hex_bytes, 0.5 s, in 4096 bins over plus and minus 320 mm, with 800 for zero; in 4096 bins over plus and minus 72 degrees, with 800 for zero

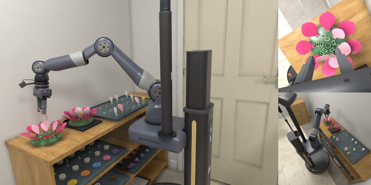R -521 298 966, -9 99 -11, -72 1 70, 47. Base. Camera 468, -1 22 97, 100 4 0

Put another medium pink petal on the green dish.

91E8008A481C80C73595D800800800
